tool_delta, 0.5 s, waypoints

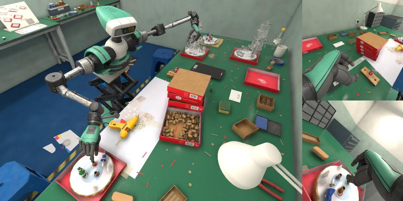R -272 676 340, -4 85 -52, -1 -52 -85, 17, tips 15 25 125, 15 71 126, 6 43 74, -10 40 67, -21 39 60. L 311 548 1266, -53 74 -41, -61 1 79, 16, tips 15 -25 124, 15 -68 126, 7 -43 74, -10 -40 66, -21 -39 60. Base. Camera 809, -1 70 72, 100 2 0

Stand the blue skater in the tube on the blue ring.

R503476499501507565501t500500500i500500500m500500500r499500499l500500500 L500500500500500500499t500500500i499501500m500500500r500500500l500500500
